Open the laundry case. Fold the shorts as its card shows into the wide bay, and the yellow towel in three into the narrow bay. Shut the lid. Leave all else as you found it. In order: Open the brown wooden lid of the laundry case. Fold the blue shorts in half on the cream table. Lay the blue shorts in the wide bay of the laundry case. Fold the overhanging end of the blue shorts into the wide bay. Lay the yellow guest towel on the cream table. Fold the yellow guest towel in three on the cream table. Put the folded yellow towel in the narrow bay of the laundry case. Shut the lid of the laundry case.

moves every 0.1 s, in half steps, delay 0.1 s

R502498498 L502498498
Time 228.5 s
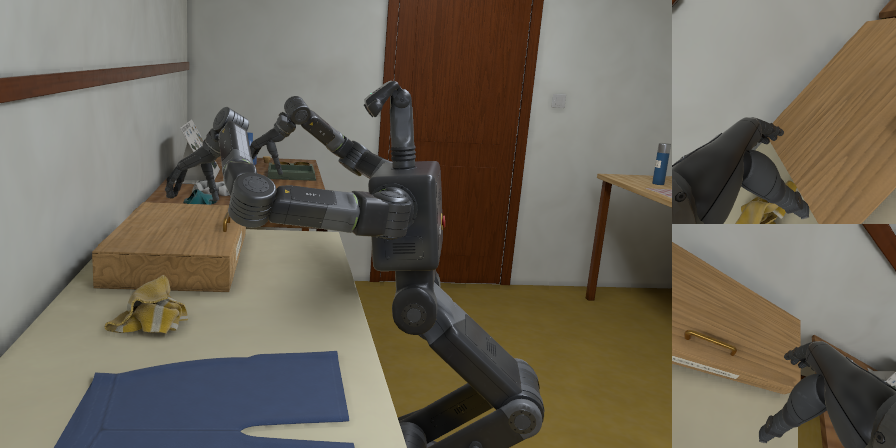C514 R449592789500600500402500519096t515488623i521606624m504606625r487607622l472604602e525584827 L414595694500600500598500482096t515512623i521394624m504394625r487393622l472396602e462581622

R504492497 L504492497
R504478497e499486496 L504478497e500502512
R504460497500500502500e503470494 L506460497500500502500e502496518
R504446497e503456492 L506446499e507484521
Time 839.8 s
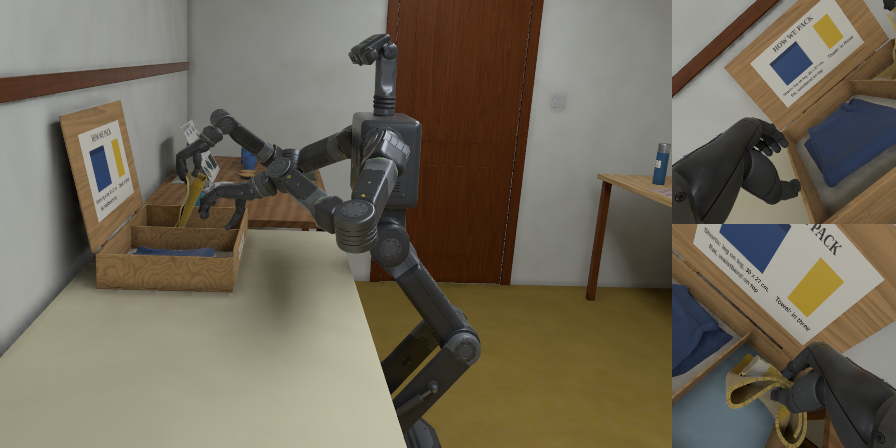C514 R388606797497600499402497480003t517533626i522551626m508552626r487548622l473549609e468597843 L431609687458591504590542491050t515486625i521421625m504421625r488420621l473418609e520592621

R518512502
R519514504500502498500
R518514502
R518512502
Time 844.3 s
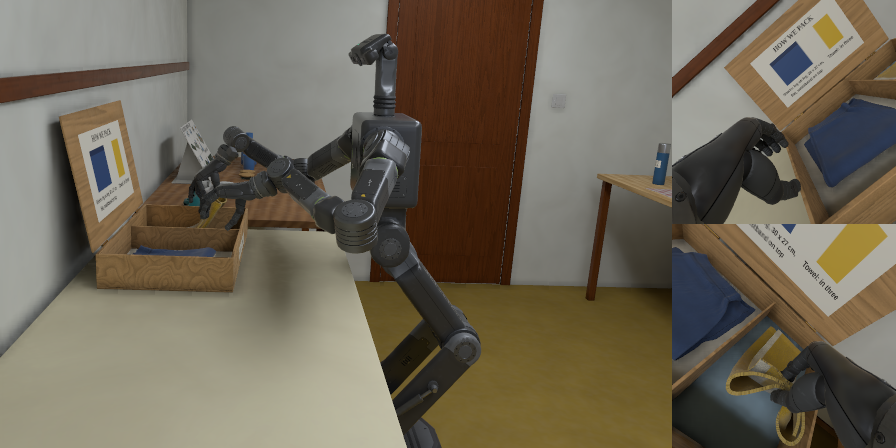C514 R404621798509600502402509482003t517532626i521551626m508551625r488607622l472604602e478605849 L431609687458591504590542491050t515486625i521421625m504421625r488420621l473418609e520592621

R512510500500496498500
R512510500500496498500
R512510500502496498500
R510510501501496496500
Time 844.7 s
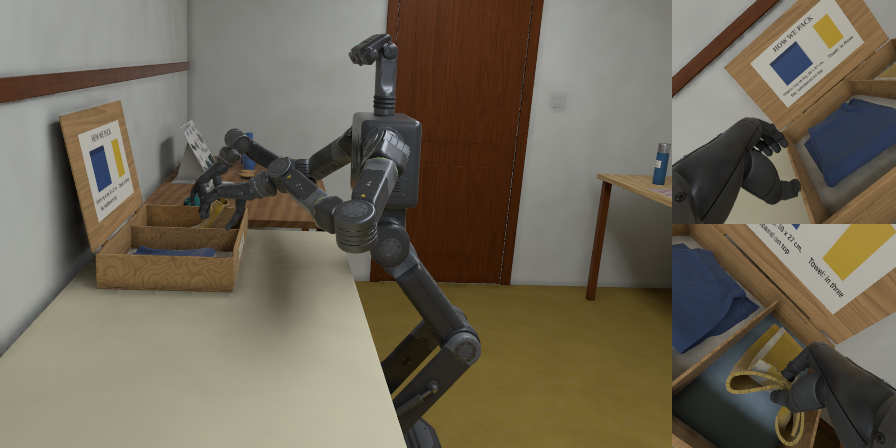C514 R407624798510599502403511480003t517532626i521550626m508551625r488607622l472605602e479606849 L431609687458591504590542491050t515486625i521421625m504421625r488420621l473418609e520592621

R510510501
R510510501500498498500
R512510500500496498500
R512510500
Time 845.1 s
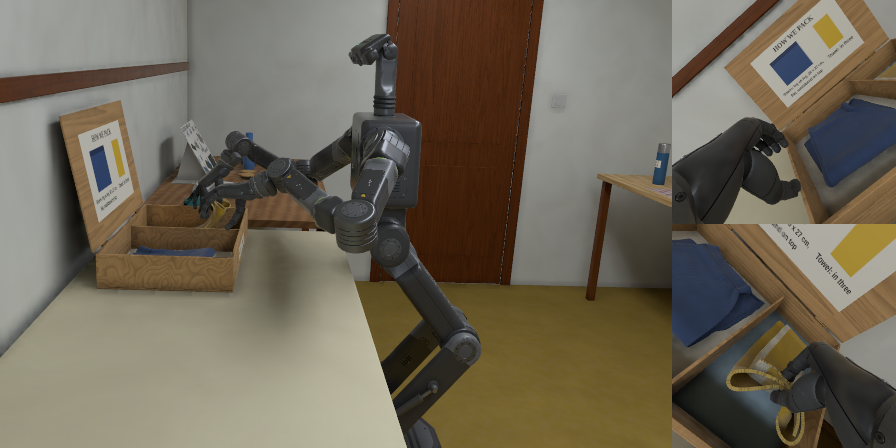C514 R409626798512599503403513478003t517532626i521550626m508551625r488607622l472605602e480606850 L431609687458591504590542491050t515486625i521421625m504421625r488420621l473418609e520592621

R510510501500498498500
R510510501500498498500
R510510499
R510510499500498500500
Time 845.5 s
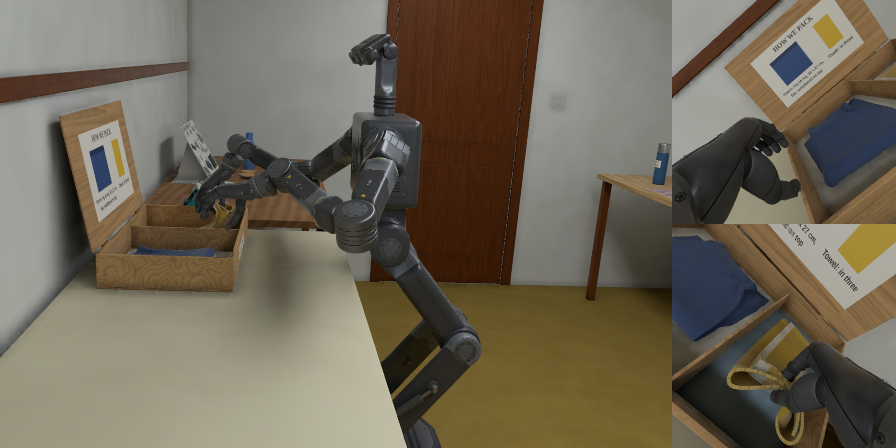C514 R411629798513599503404514476003t517532626i521550626m508551625r488607622l472605602e482607851 L431609687458591504590542491050t515486625i521421625m504421625r488420621l473418609e520592621

R510512501
R510512501502498500500
R508510501
R508510499500496500500
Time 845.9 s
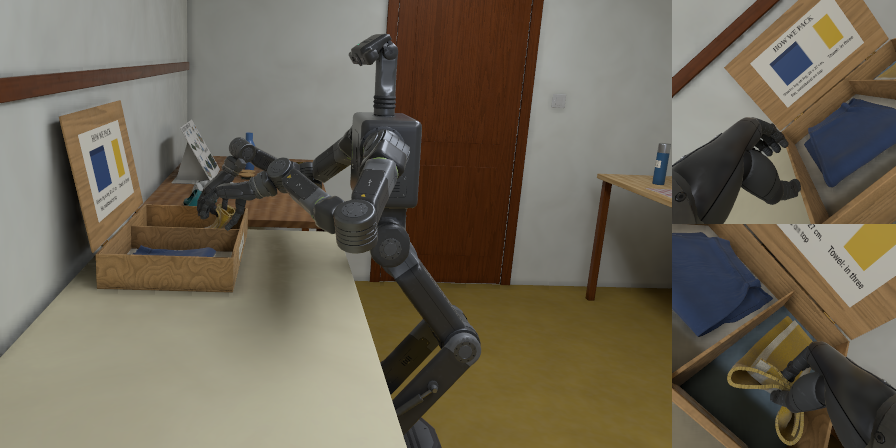C514 R412632798513599504404514475003t517532626i521550626m508551625r488607622l472605602e484608852 L431609687458591504590542491050t515486625i521421625m504421625r488420621l473418609e520592621

R510512499
R510512499
R510512501
R508508501500498498500
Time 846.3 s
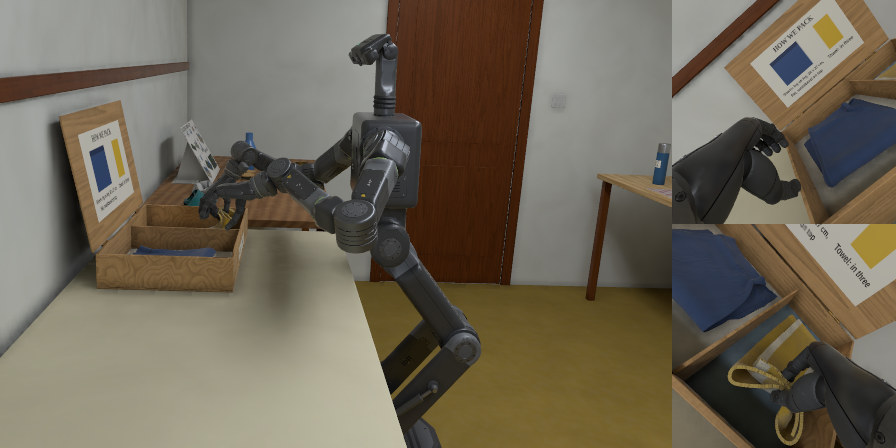C514 R414634798513599504405514474003t517532626i521550626m508551625r488607622l472605602e486610853 L431609687458591504590542491050t515486625i521421625m504421625r488420621l473418609e520592621

hold
hold
hold
hold
R502504502500500502500
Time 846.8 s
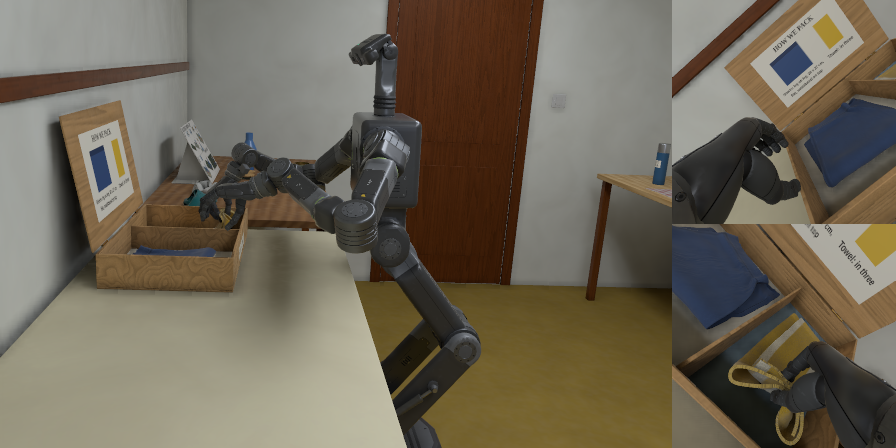C514 R415635798514599504405514473003t517532627i521550626m508551625r488607622l472605602e486610853 L431609687458591504590542491050t515486625i521421625m504421625r488420621l473418609e520592621

R504508501500502502500
R506512501498502502500
R506512501498502502500
R504512503500502502500
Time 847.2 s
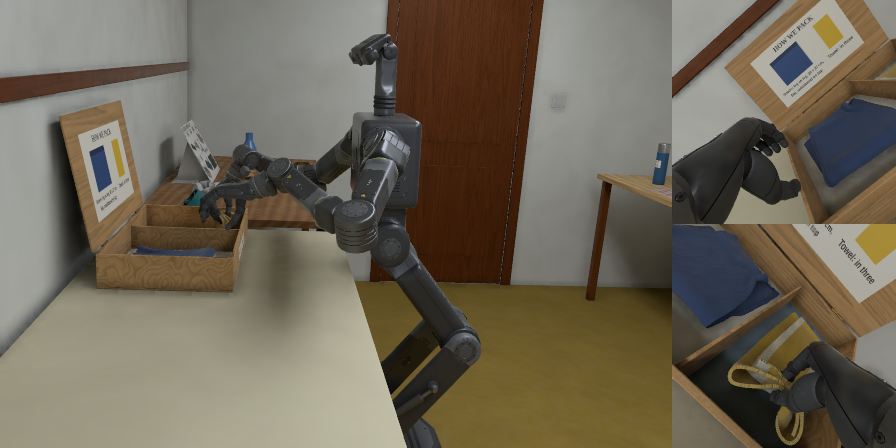C514 R415637798512599503404513474003t517532626i521550626m508551625r488607622l472605602e488611853 L431609687458591504590542491050t515486625i521421625m504421625r488420621l473418609e520592621

R504510501500502502500
R504512501498502502500
R506512501498502502500
R504512501498502502500
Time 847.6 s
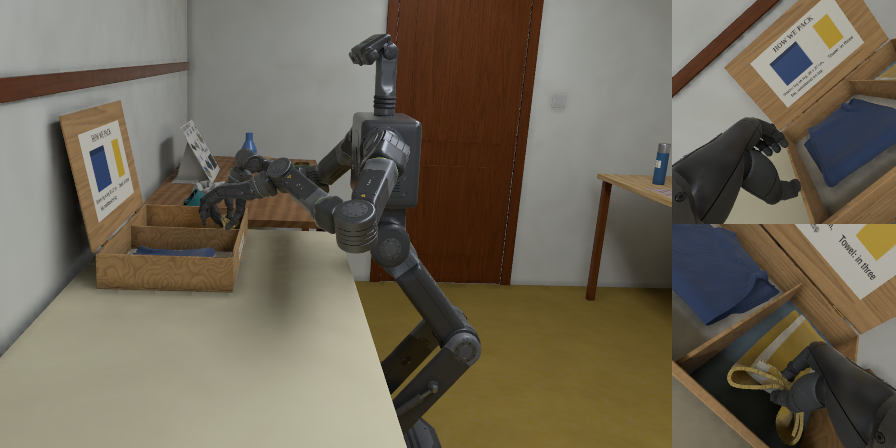C514 R416640798511599503404511475003t517532626i521550626m508551625r488607622l472605602e490612854 L431609687458591504590542491050t515486625i521421625m504421625r488420621l473418609e520592621

R502510502501502504500
R502510502501504504500
R504510501
R504510501498504502500
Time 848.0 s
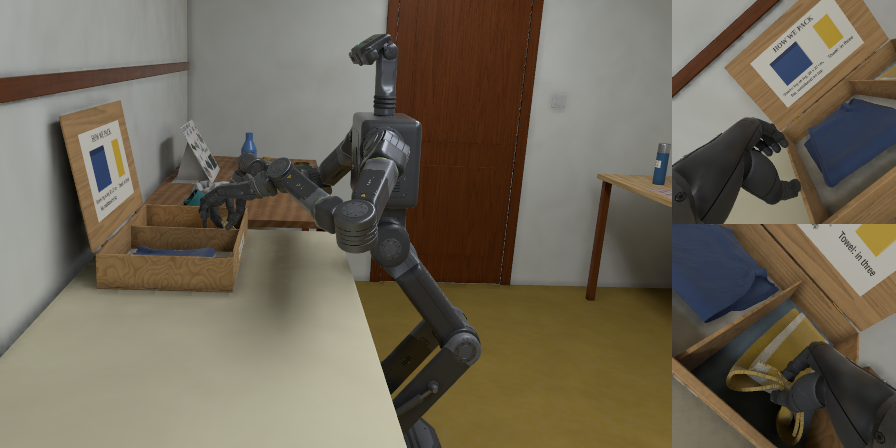C514 R417643798508600502403508477003t517532626i521550626m508551625r488607622l472605602e492613854 L431609687458591504590542491050t515486625i521421625m504421625r488420621l473418609e520592621

R502510502498504502500
R502508502
R500502502500500502500
hold
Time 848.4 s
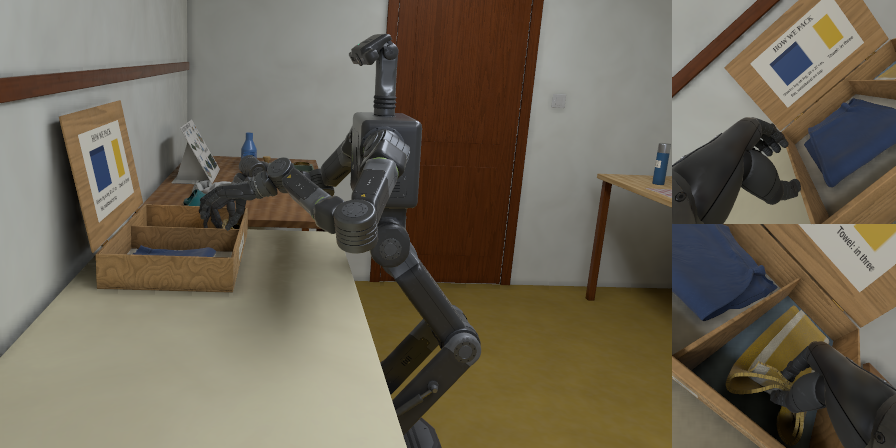C514 R417645799507600501402507479003t517532626i521550626m508551625r488607622l472605602e494614855 L431609687458591504590542491050t515486625i521421625m504421625r488420621l473418609e520592621

hold
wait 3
R500498498
hold
hold
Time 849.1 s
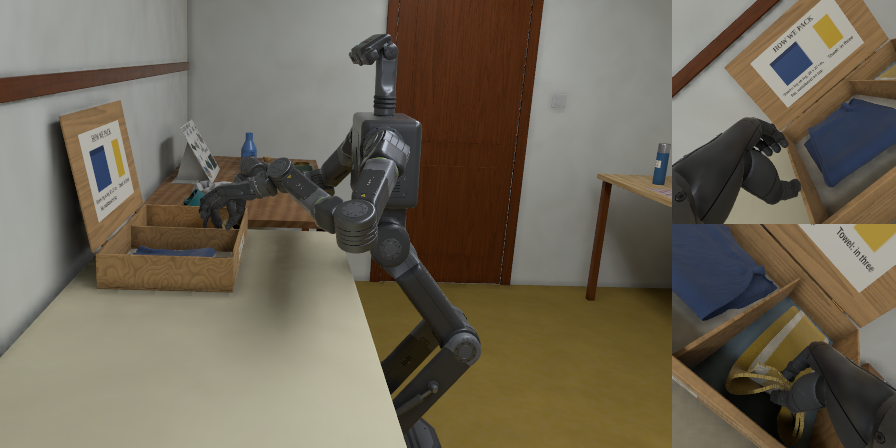C514 R417645798506600502402506479003t517532626i521550626m508551625r488607622l472605602e494614855 L431609687458591504590542491050t515486625i521421625m504421625r488420621l473418609e520592621

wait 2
Rt501534486i499488494m497495497r499483503l498484507
R498498502t498503497i500511499m495510500r500455500l501462508
R498498502500500498500t497497497i499517499m496516500r500464499l502468506
Rt497491496i498525497m495519498r500483497l502486501
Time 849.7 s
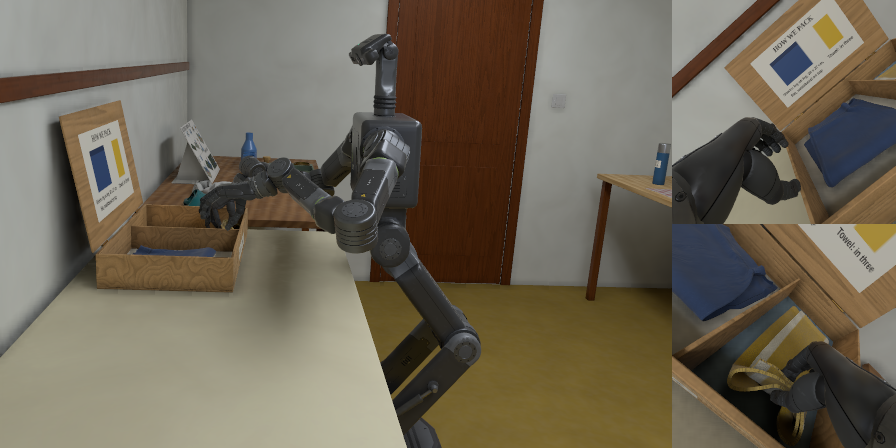C514 R417644799506600502402507479007t516534625i522556625m505556625r487577625l471578610e494614855 L431609687458591504590542491050t515486625i521421625m504421625r488420621l473418609e520592621

Rt498489498i498521497m497516499r500500498l501499499
R500500500t500493500i500506500m500505500
Rt501498501i501495502m502499501
Rm502496501
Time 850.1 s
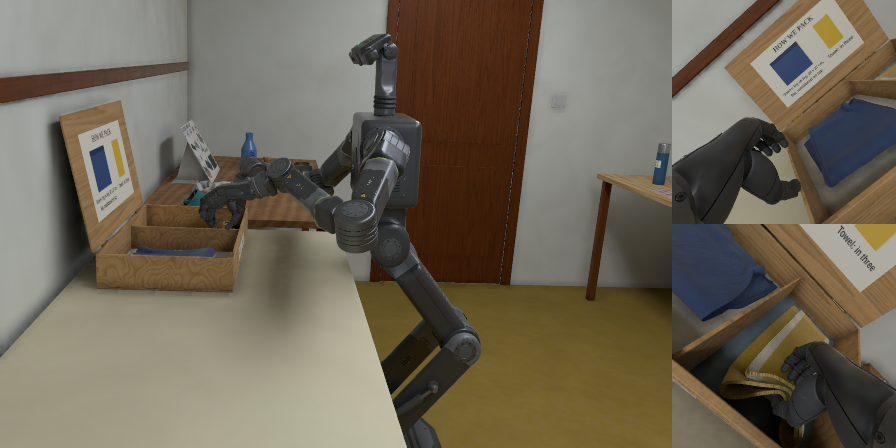C514 R416645799507600502403507479036t514524623i520576624m502573624r487570622l473572609e493614854 L431609687458591504590542491050t515486625i521421625m504421625r488420621l473418609e520592621

Rt501501501i500495501
hold
Ri500499500
hold
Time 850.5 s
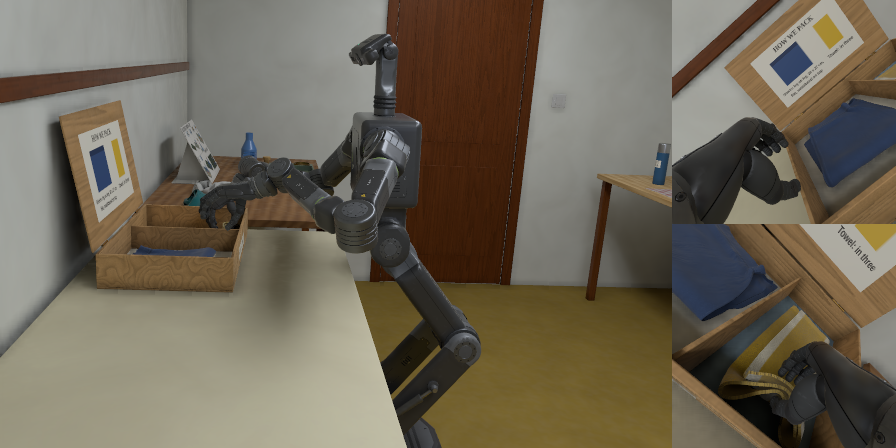C514 R416645798507600502403507479030t515524624i521569625m504569625r487570622l473572609e493614854 L431609687458591504590542491050t515486625i521421625m504421625r488420621l473418609e520592621

hold
R504494501500502498500
R510492501500504498500
R510490501499506496500
R510490503501506496500
R508484501
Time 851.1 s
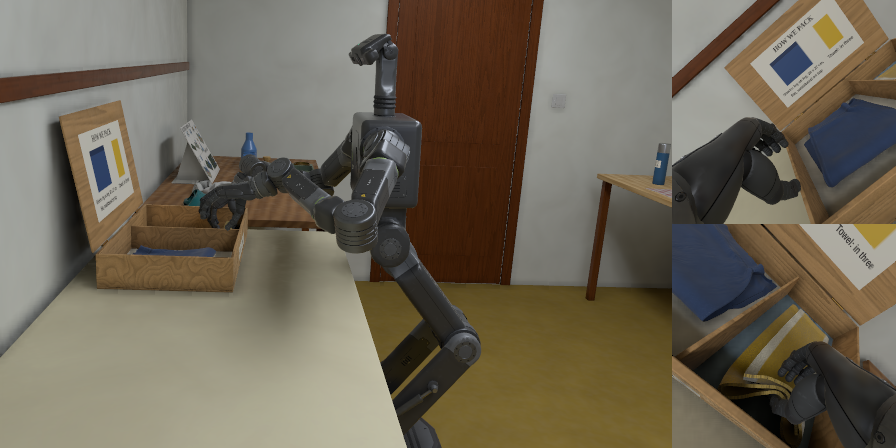C514 R418643799509600501402509482030t515524624i521569625m504569625r487570622l473572609e493614854 L431609687458591504590542491050t515486625i521421625m504421625r488420621l473418609e520592621

R506480501500504500500
R504480501
R504480501500504500500
R504478499
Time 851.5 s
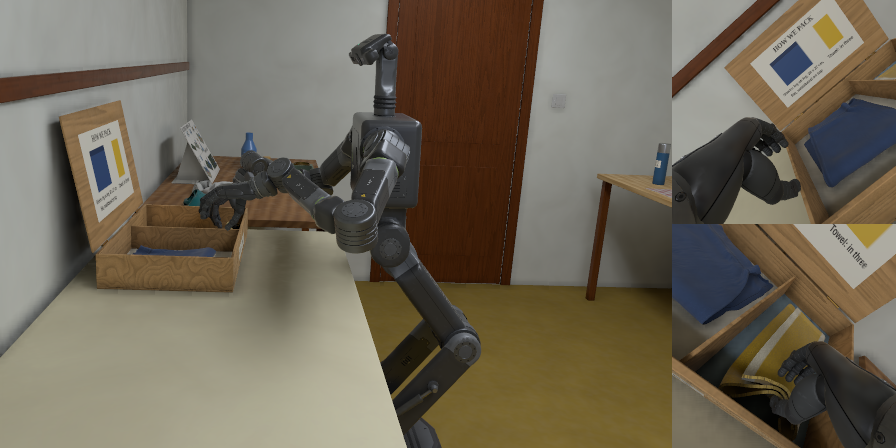C514 R419640799510600501402510484030t515524624i521569625m504569625r487570622l473572609e492613855 L431609687458591504590542491050t515486625i521421625m504421625r488420621l473418609e520592621

R502478500500502500500
R500480500500502500500
R500480500e492490503
R500480500500502502500e493490505
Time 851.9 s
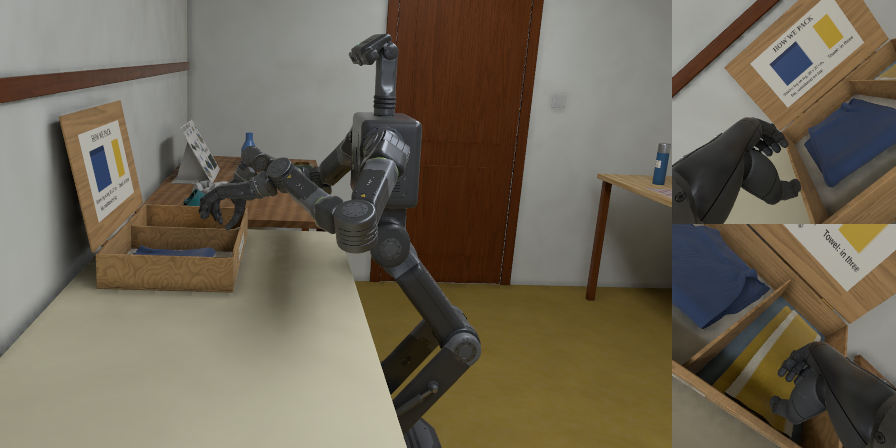C514 R419636799510600501401510486030t515524624i521569625m504569625r487570622l473572609e491612855 L431609687458591504590542491050t515486625i521421625m504421625r488420621l473418609e520592621

R498478500
R498478500498502502500
R498478500499502504500
R498480502
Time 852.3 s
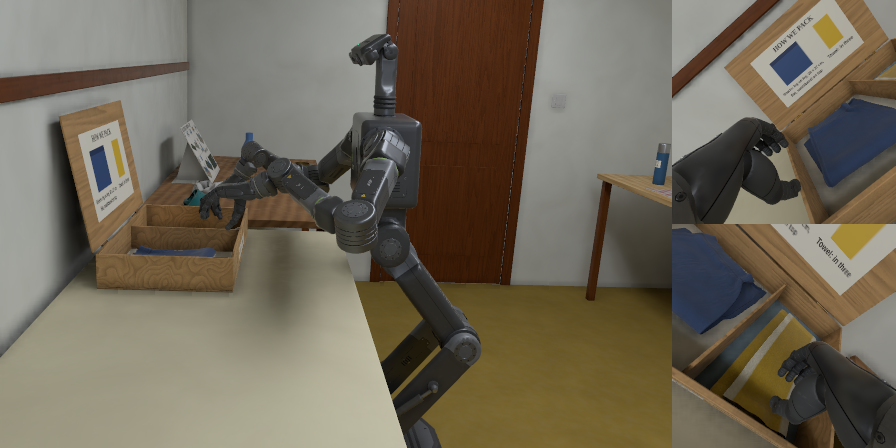C514 R419632799508600500401508487030t515524624i521569625m504569625r487570622l473572609e490610855 L431609687458591504590542491050t515486625i521421625m504421625r488420621l473418609e520592621

R498480502
R498480500500502502500
R498480500501502504500
R498480500
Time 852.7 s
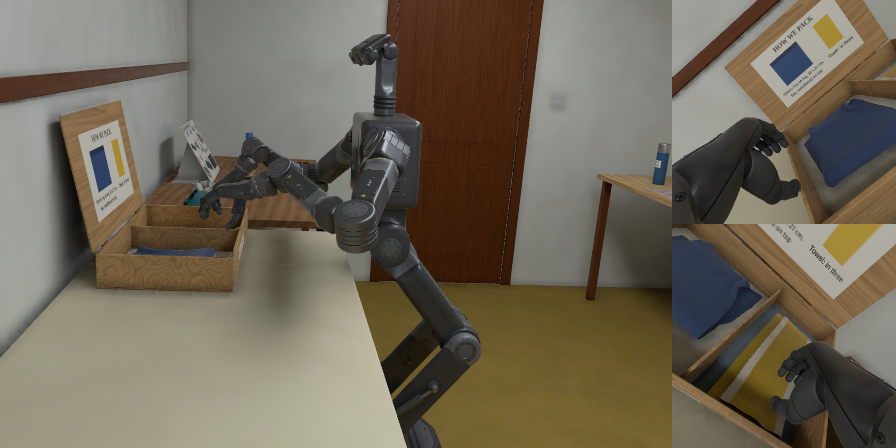C514 R418628799506600501401506489030t515524624i521569625m504569625r487570622l473572609e488609855 L431609687458591504590542491050t515486625i521421625m504421625r488420621l473418609e520592621

R498480500498500502500
R498478500498502502500
R498480500501502504500
R498486500
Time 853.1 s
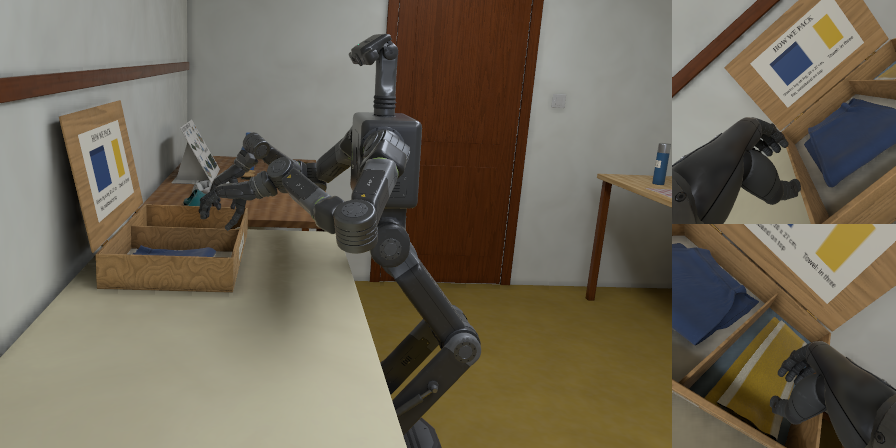C514 R418624799504600500401504490030t515524624i521569625m504569625r487570622l473572609e487608855 L431609687458591504590542491050t515486625i521421625m504421625r488420621l473418609e520592621

hold
hold
hold
R488508500t500494500i500506500m500506500r500506500l500506500
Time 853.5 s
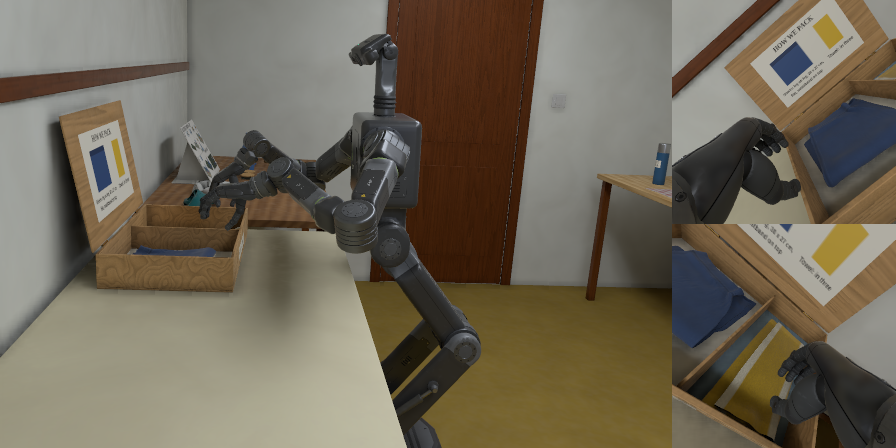C514 R417623799503600501401503490030t515524624i521569625m504569625r487570622l473572609e487608855 L431609687458591504590542491050t515486625i521421625m504421625r488420621l473418609e520592621

R472518500498502502500t500488500i500512500m500512500r500511500l500512500
R464522499t500483500i500516500m500516500r500514500l500516500
R466522499500502502500t500482500i500517500m500517500r500516500l500514499
R466522499500502502500t500485500i500514500m500514500r500515500l500510498
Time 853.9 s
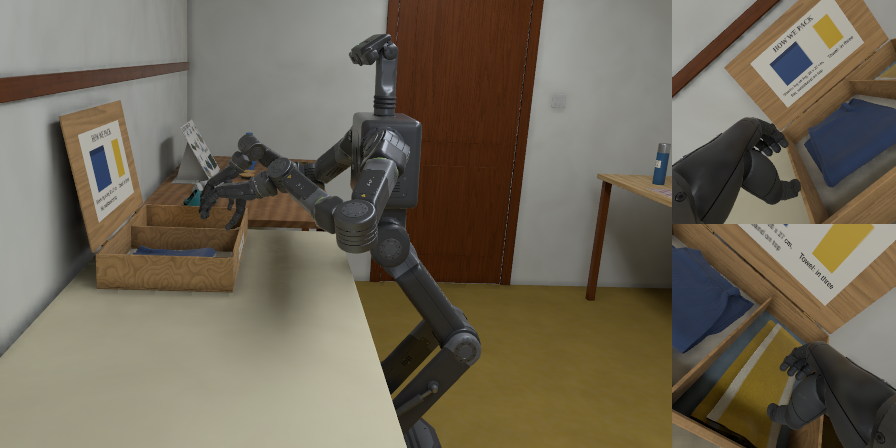C514 R411627798502600500400502491063t515508624i521586625m504586625r487585622l472589609e485609852 L431609687458591504590542491050t515486625i521421625m504421625r488420621l473418609e520592621

R466522499500502502500t500491500l500507497
R466520499499502504500r500504500
R466520501l500503499
R470526500500502502500
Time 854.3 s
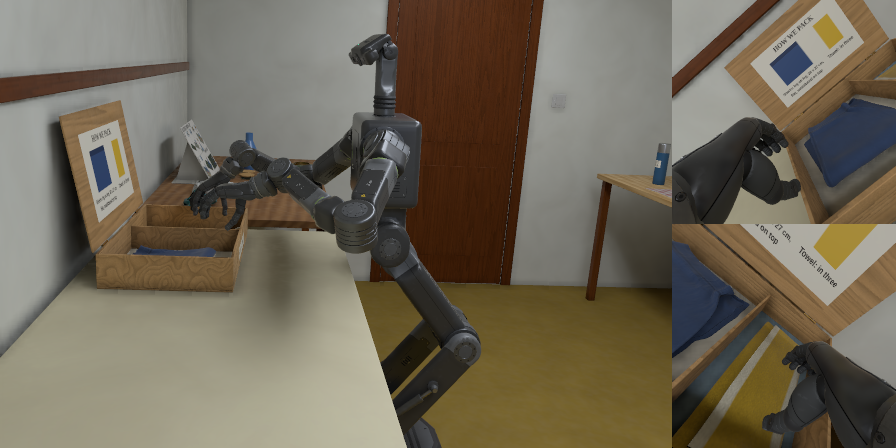C514 R403632798501600499400501492080t515499624i521594625m504594625r487595622l473593608e483611849 L431609687458591504590542491050t515486625i521421625m504421625r488420621l473418609e520592621

R474530500
R480534499
R482536498
R484536500
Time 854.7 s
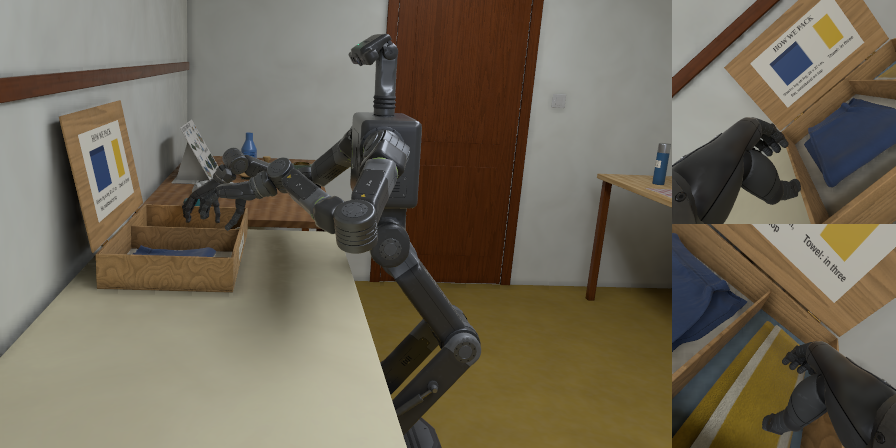C514 R398639798501600500400501493080t515499624i521594625m504594625r487595622l472596607e483612846 L431609687458591504590542491050t515486625i521421625m504421625r488420621l473418609e520592621

R482536500
R482536498
R484534498
R490520501
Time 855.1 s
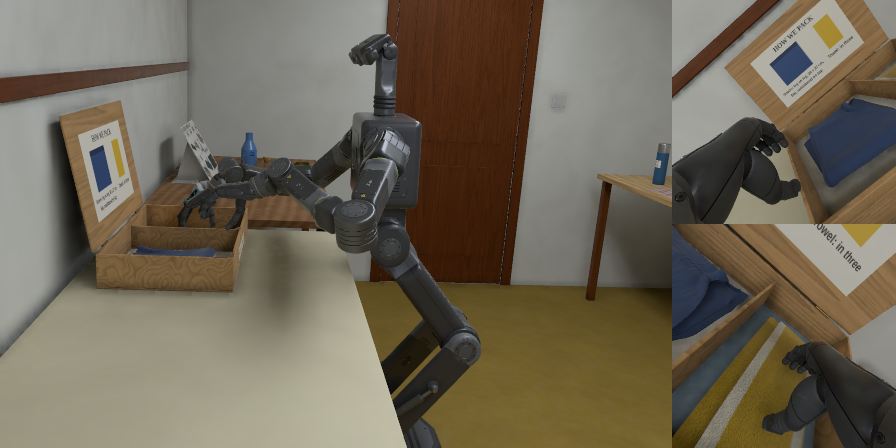C514 R394647797501600500400501493080t515499624i521594625m504594625r487595622l472596607e482614843 L431609687458591504590542491050t515486625i521421625m504421625r488420621l473418609e520592621

hold
hold
hold
R502498500
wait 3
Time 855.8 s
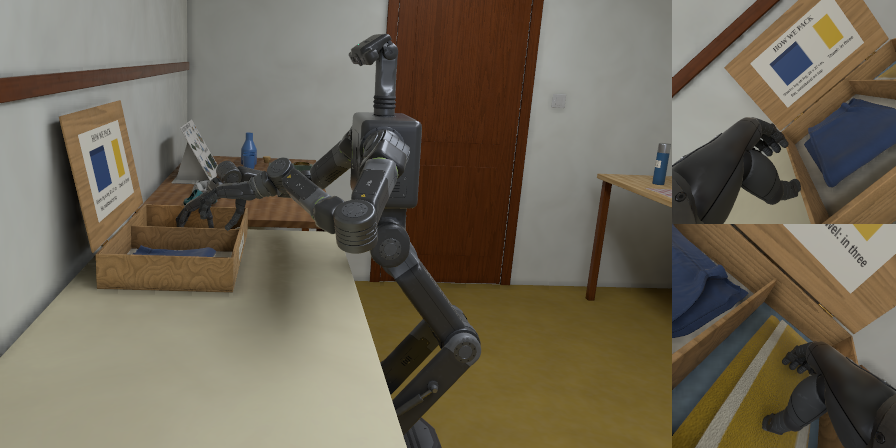C514 R394648797500600500400500493080t515499624i521594625m504594625r487595622l472596607e482614843 L431609687458591504590542491050t515486625i521421625m504421625r488420621l473418609e520592621

R500500500
R500502500
hold
R502502502
R502502502
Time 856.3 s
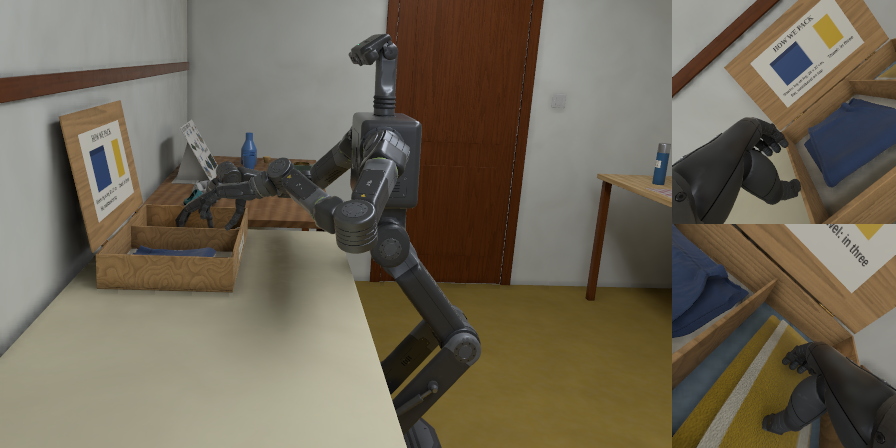C514 R394648797500600500400500493080t515499624i521594625m504594625r487595622l472596607e482615843 L431609687458591504590542491050t515486625i521421625m504421625r488420621l473418609e520592621

R502502502
hold
R500502500
R500502500
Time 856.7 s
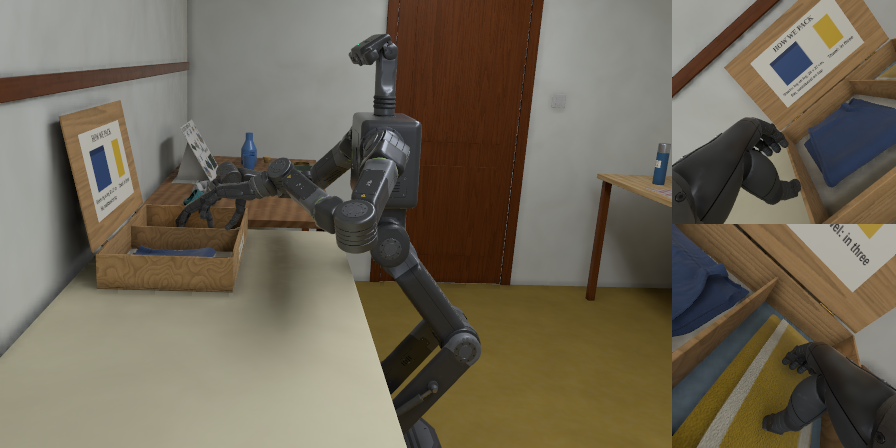C514 R394649797500600500400500493080t515499624i521594625m504594625r487595622l472596607e482615843 L431609687458591504590542491050t515486625i521421625m504421625r488420621l473418609e520592621

R502502502
R502502502
Rm501500500
hold
R502502502
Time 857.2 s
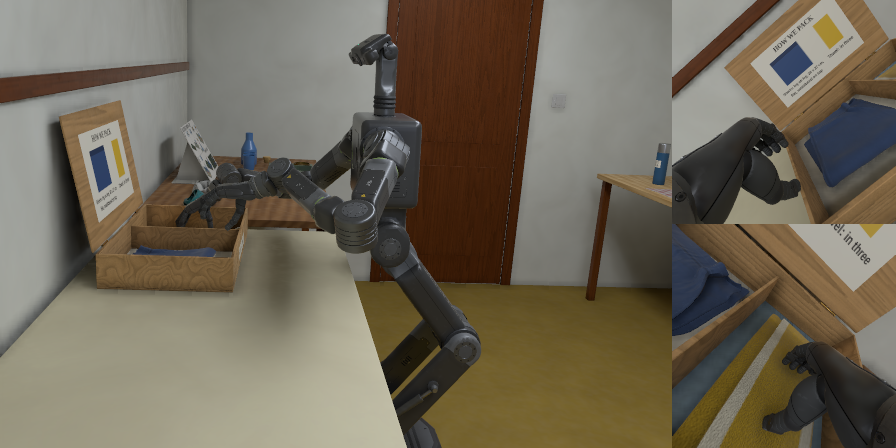C514 R394650797500600500400500493080t515499624i521595625m504594625r487595622l472596607e483615843 L431609687458591504590542491050t515486625i521421625m504421625r488420621l473418609e520592621

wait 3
Ri500499500
hold
hold
R498502500
R496502501
R494500501
R492500501
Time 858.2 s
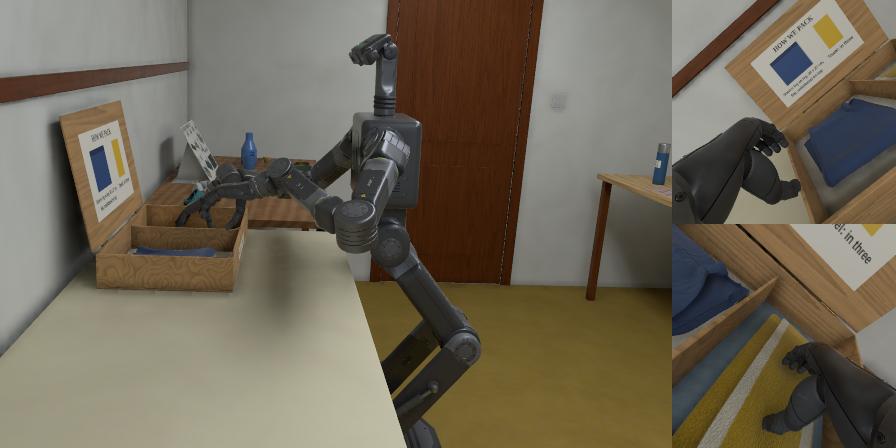C514 R393650797500600500400500493080t515499624i521593625m504593625r487595622l472596607e482615842 L431609687458591504590542491050t515486625i521421625m504421625r488420621l473418609e520592621

R490502499m500501501
R490500499
R490500501i499501500
R490500501t500501500m499502500
